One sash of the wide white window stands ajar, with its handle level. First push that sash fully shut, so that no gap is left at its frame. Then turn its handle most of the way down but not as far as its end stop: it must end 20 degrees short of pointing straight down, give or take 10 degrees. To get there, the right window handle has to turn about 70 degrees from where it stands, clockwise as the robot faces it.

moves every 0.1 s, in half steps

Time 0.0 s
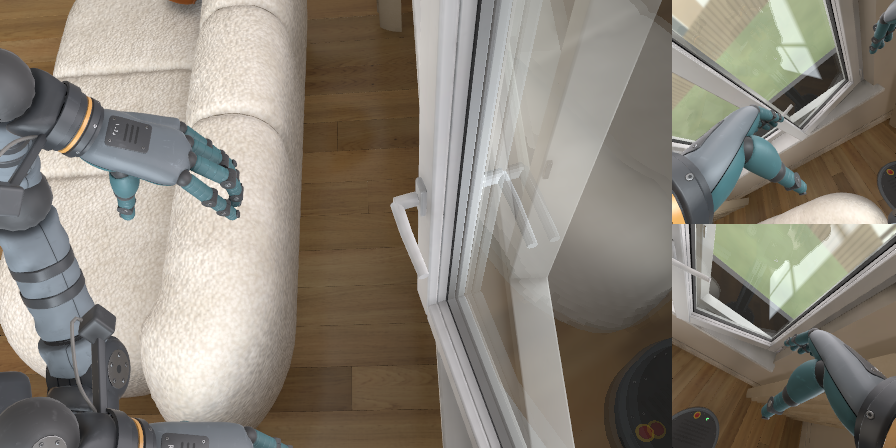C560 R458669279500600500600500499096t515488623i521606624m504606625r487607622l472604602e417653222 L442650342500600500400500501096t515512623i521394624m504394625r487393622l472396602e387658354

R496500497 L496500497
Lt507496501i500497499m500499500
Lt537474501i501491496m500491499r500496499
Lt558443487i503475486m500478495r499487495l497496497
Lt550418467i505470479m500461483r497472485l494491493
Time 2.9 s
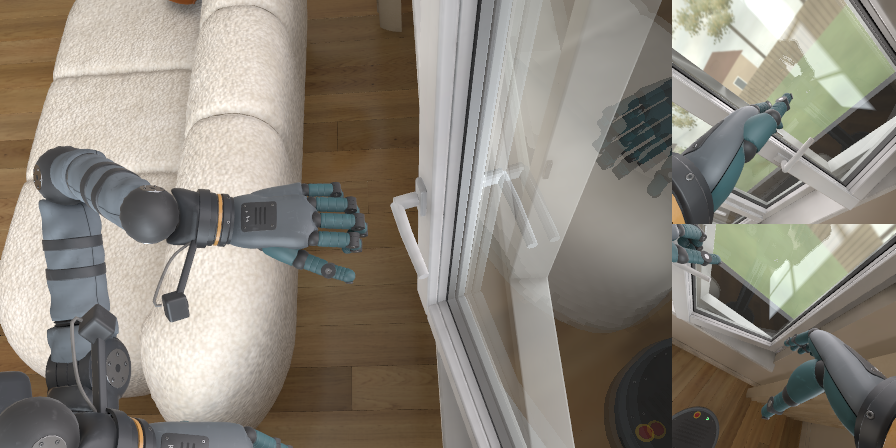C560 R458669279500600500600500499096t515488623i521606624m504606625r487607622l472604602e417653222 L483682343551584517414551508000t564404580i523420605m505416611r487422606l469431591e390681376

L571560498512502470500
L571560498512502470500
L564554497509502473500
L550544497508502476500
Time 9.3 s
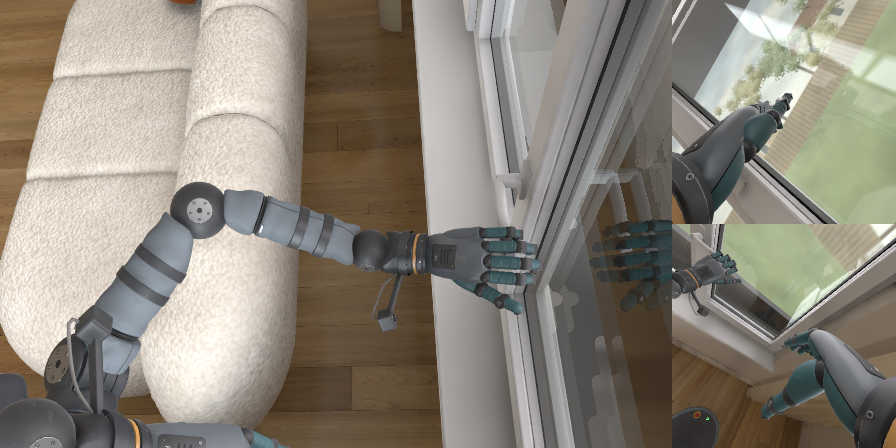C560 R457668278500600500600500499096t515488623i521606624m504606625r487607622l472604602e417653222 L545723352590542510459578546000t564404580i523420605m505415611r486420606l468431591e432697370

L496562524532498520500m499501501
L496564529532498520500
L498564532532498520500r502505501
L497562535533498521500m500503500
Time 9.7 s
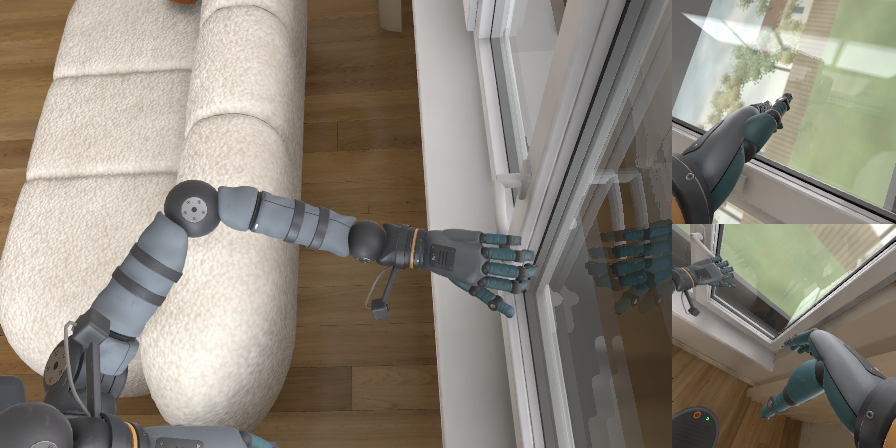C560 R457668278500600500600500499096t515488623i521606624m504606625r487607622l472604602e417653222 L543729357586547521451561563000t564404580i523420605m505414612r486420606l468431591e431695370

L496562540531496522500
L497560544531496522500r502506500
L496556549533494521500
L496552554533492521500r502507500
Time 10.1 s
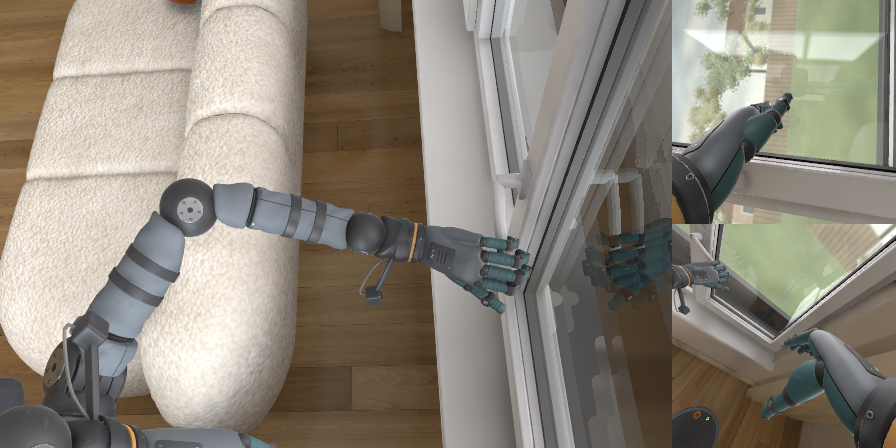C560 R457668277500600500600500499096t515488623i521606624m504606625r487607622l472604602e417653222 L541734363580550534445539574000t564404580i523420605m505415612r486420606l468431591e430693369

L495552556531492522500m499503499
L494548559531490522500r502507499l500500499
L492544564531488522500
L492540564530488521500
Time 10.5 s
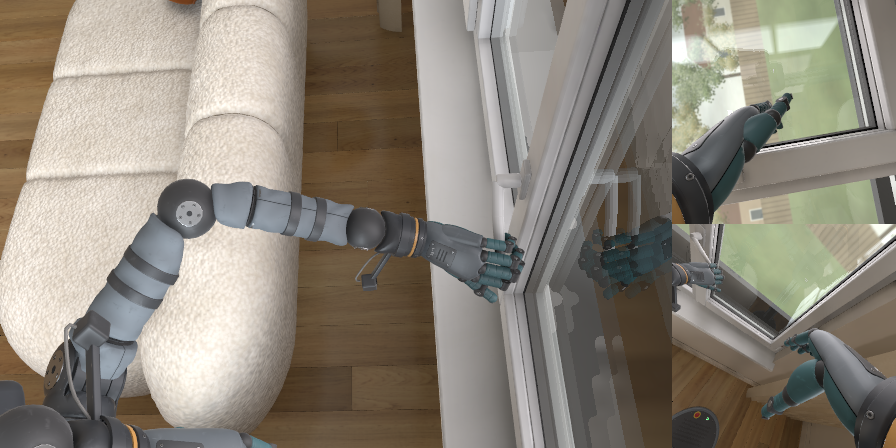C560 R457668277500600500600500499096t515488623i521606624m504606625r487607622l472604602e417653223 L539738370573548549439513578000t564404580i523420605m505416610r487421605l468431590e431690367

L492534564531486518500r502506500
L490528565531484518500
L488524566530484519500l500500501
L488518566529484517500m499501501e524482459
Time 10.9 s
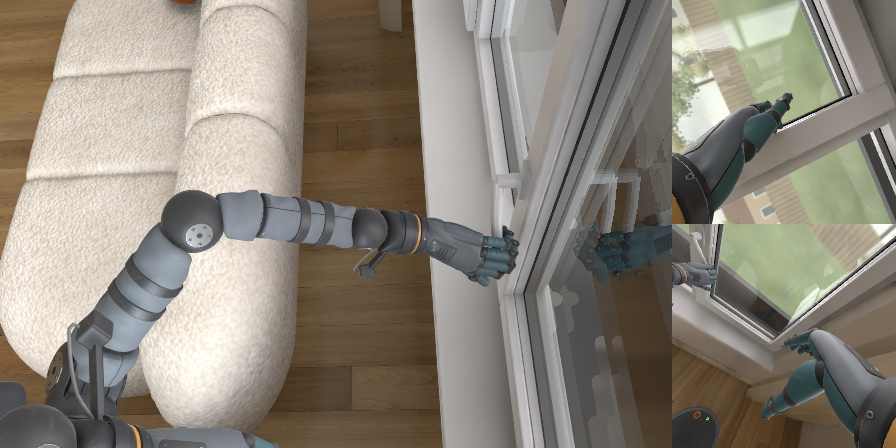C560 R458669277500600500600500499096t515488623i521606624m504606625r487607622l472604602e417653223 L538740379565540564434489574000t564404580i523420605m505416610r487421605l468431591e435682358

L489512564525482514500e516492474
L490508556521484510500e507500492
L491506549514488506500e504504500
L493506544509488504500r500506501e504506500
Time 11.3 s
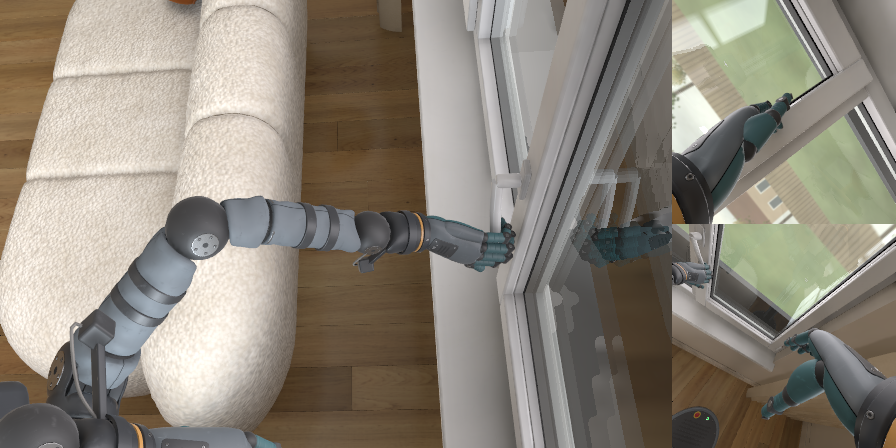C560 R458669278500600500600500499096t515488623i521606624m504606625r487607622l472604602e417653223 L536739384559532574431474567000t564404580i523420605m505416611r488421605l468431591e437681355

Le504506500
R497498504 L496506531499492503500r500507501
Lm499502500r501507500
hold
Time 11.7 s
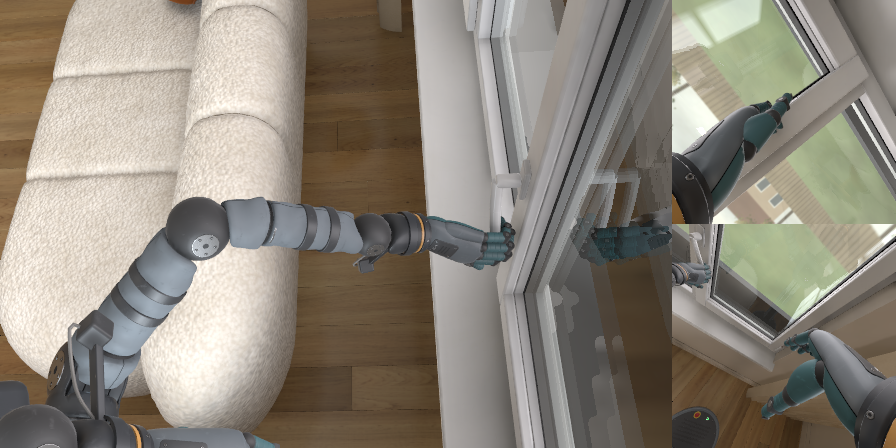C560 R458668277500600500600500499096t515488623i521606624m504606625r487607622l472604602e417653223 L536739385558531575430472566000t564404580i523420605m505416611r487422606l468431591e437680354

hold
L497504521491496500500
L498502510488498499500
L499504498484500499500
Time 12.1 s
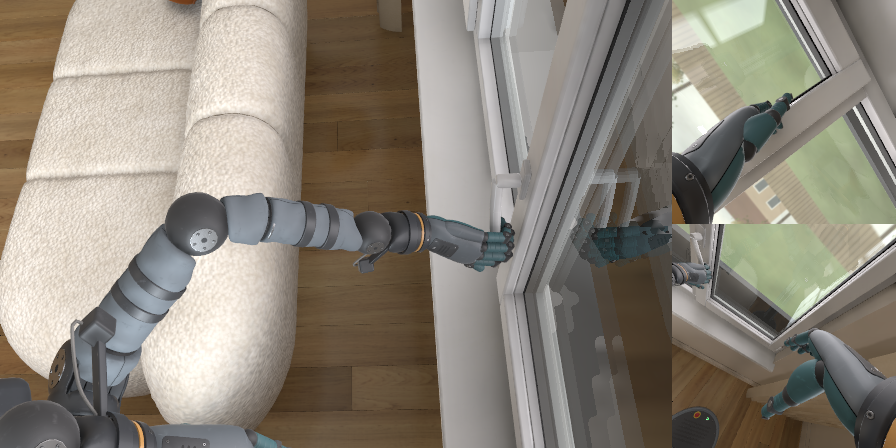C560 R458669278500600500600500499096t515488623i521606624m504606625r487607622l472604602e417653223 L536740384559534573430475567000t564404580i523420605m504417611r487424606l468431591e436681356

L497508486481500498500
R496500500 L494524474487500497500m500500499r500502499
R496500496 L487544462m501499500e513514498
L466538445e498500501
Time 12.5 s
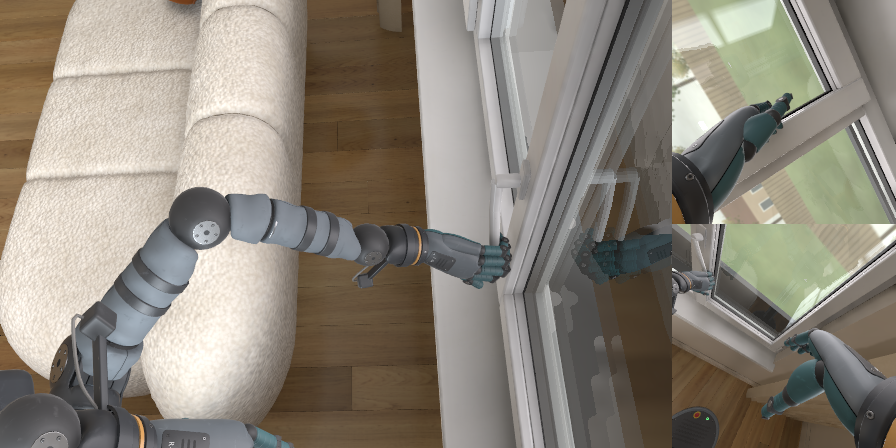C560 R458669279500600500600500499096t515488623i521606624m504606625r487607622l472604602e417653222 L535747379559539571430482569000t564404580i523420605m504417611r488427605l468430592e436682357

L439518437m501499500r499496500e479480506
L411498424m500499500r499495500l501502498e458466514
L402462435l500502498e441466525
L422470456l500501499e449482528
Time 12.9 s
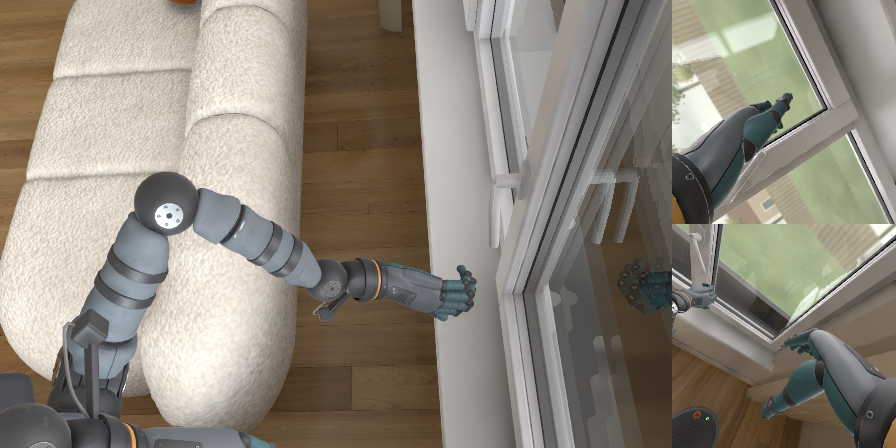C560 R456668277500600500600500499096t515488623i521606624m504606625r487607622l472604602e416652220 L518745365560539570430481569000t564404580i523420605m505416611r487422605l468432591e427675359

R506504508 L447482475e459494525
R513504507 L469488487e470498517
L479492490e480496510
L487492491e491498504
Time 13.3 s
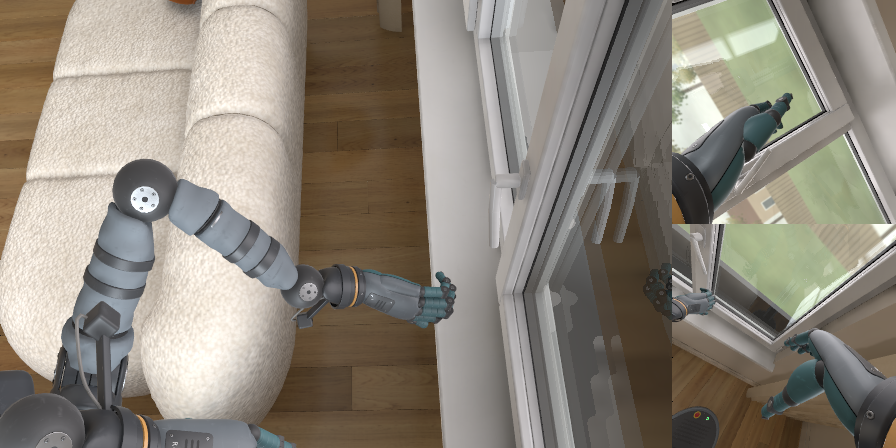C560 R459669279500600500600500499096t515488623i521606624m504606625r487607622l472604602e417653222 L512743362560539570430481569000t564404580i523420605m505416611r487422605l468432591e420674363

L492494493500500500500
L496496496
hold
hold
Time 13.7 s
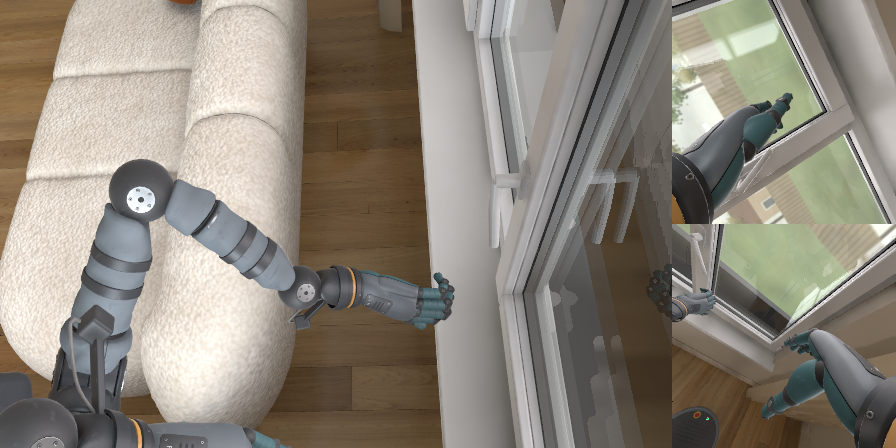C560 R458668278500600500600500499096t515488623i521606624m504606625r487607622l472604602e417653222 L511743362559539570430481569000t564404580i523420605m505416611r487422605l468432591e419674363

hold
hold
hold
hold
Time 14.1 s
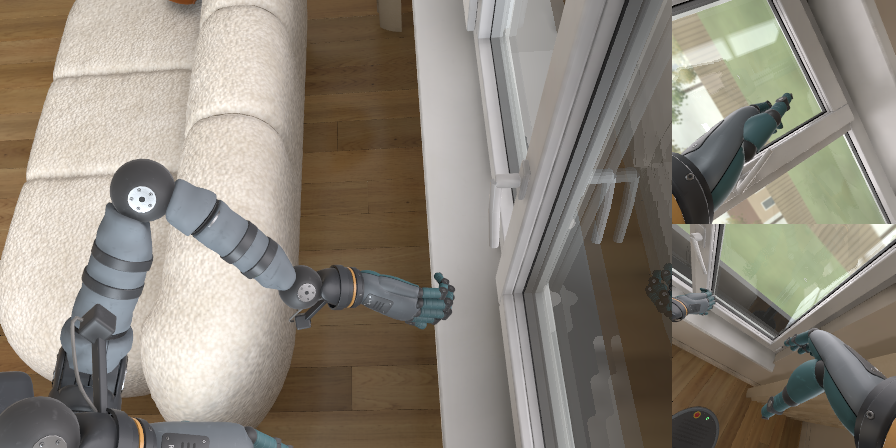C560 R458668279500600500600500499096t515488623i521606624m504606625r487607622l472604602e417653222 L511743362559539570430481569000t564404580i523420605m505416611r487422605l468432591e419674363

R496500497
hold
hold
hold
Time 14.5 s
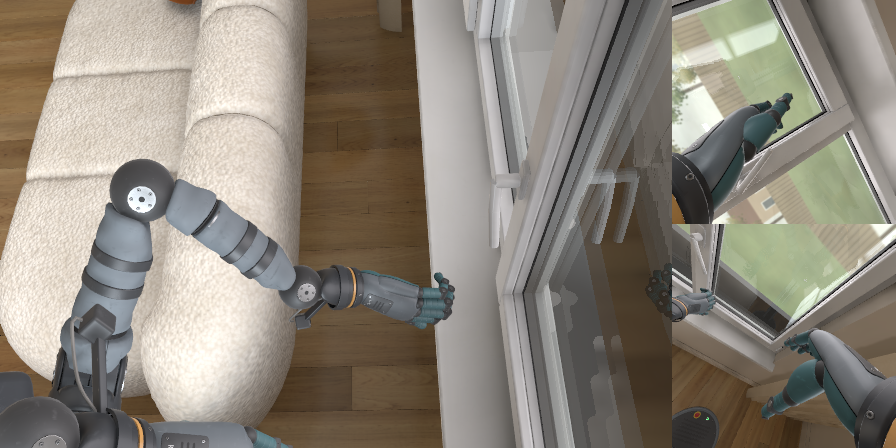C560 R458668279500600500600500499096t515488623i521606624m504606625r487607622l472604602e417653222 L511743362559539570430481569000t564404580i523420605m505416611r487422605l468432591e419674363

done
